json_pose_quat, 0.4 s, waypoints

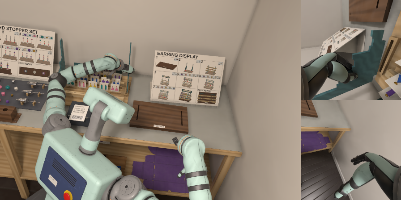R 357 -351 195, -23 13 -97, 84 -47 -26, 81, tips 13 -10 103, 18 89 104, 3 90 105. L 731 340 132, 56 43 -71, -61 79 0, 1, tips 13 -32 104, 17 -46 106, 3 -46 105. Base. Camera -275 -558 1089, 62 44 -65, 65 -75 11
{"right": {"position": [0.357, -0.351, 0.195], "rotation": [0.115, -0.856, -0.500, 0.066], "gripper": 0.081, "thumb": [0.013, -0.010, 0.103], "index": [0.018, 0.089, 0.104], "middle": [0.003, 0.090, 0.105]}, "left": {"position": [0.731, 0.340, 0.132], "rotation": [0.363, -0.298, 0.874, 0.125], "gripper": 0.001, "thumb": [0.013, -0.032, 0.104], "index": [0.017, -0.046, 0.106], "middle": [0.003, -0.046, 0.105]}, "base": [0.000, 0.000, 0.000]}

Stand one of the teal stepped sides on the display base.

{"left": {"position": [0.703, 0.223, 0.172], "rotation": [0.370, -0.285, 0.876, 0.123], "gripper": 0.000, "thumb": [0.016, -0.046, 0.099], "index": [0.017, -0.037, 0.102], "middle": [0.004, -0.042, 0.103]}}
